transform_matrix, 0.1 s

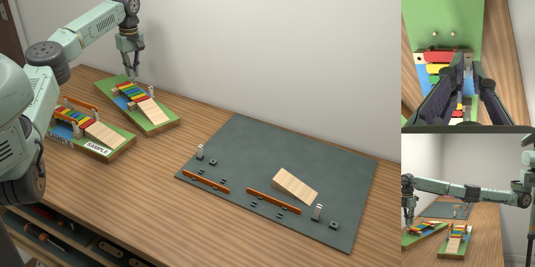R 876 223 99, 0 0 -100, 92 -38 0, 11. Base. Camera -32 -551 693, 71 38 -60, 49 -87 2
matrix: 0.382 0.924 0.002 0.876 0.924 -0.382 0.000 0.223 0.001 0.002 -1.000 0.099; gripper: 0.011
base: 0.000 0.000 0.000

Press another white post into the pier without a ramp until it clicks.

matrix: 0.382 0.924 0.002 0.876 0.924 -0.382 0.000 0.223 0.001 0.002 -1.000 0.093; gripper: 0.000
